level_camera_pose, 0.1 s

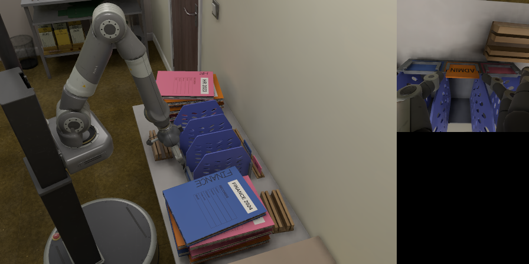R -80 1090 1064, 28 95 11, -31 -2 95, 88, tips 0 -57 176, 30 124 157, 0 55 178, -30 125 157. Base. Camera 1181, 1 67 74, 100 -1 0
R480773516528595511469498595088t500500500i500500500m500500500r500500500 B500500500

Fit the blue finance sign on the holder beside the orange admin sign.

R480771516528595511469498595089
